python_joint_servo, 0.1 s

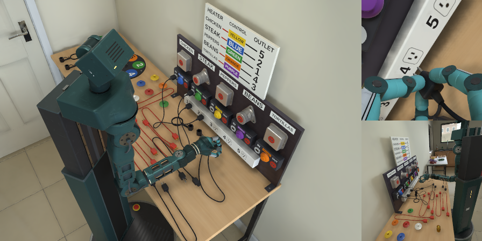R joints -52 -10 108 81 -6 99, 352 383 103, 46 70 -54, -28 -47 -84, 14, tips 0 -4 146, 17 10 150, -19 11 151. Torso joints 675. Base. Camera 528 -570 1308, -25 63 -73, 92 38 1
arm.servo_j([-0.908, -0.178, 1.888, 1.417, -0.098, 1.719])
arm.gripper.move(0.014)
arm.move_thumb(0.000, -0.004, 0.146)
arm.move_index(0.017, 0.010, 0.150)
arm.move_middle(-0.019, 0.011, 0.151)
torso.move(0.675)
base.move(0.000, 0.000, 0.000)

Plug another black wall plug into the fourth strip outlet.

arm.servo_j([-1.058, -0.121, 1.793, 1.405, 0.212, 1.702])
arm.gripper.move(0.000)
arm.move_thumb(0.000, 0.002, 0.143)
arm.move_index(-0.010, -0.001, 0.134)
arm.move_middle(0.010, -0.002, 0.133)
